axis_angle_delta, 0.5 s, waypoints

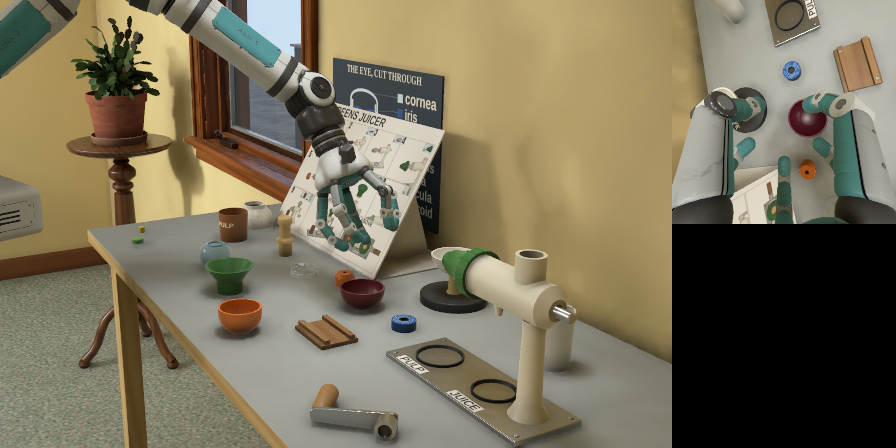R 534 -506 124, 0 -54 -84, -2 84 -54, 78, tips 0 -47 147, 45 -15 146, 27 38 147, -27 38 147, -45 -14 147. Base. Camera -476 -1385 532, 70 66 -28, 69 -73 0

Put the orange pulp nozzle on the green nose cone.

position: 2.9 8.0 -5.1; rotation: 0.89 0.14 0.43 35.3; gripper: 7.8; index: 0.0 0.0 0.0; middle: 0.0 0.0 0.0; ring: 0.0 0.0 0.0; little: 0.0 0.1 0.0
